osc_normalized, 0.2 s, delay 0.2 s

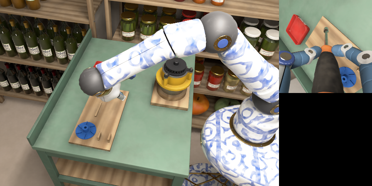R 570 -1 220, -2 -63 -78, -6 78 -63, 19, tips 0 -15 146, 17 10 146, -15 9 147. Base. Camera 386 595 879, 10 -67 -73, -98 -18 3

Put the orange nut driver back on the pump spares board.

[0.047, 0.043, -0.325, -0.083, -0.039, -0.022, 0.95, 0.000, 0.000, 0.000, 0.000, 0.000, 0.000, 0.000, 0.000, 0.000, 0.000, 0.000, 0.000]
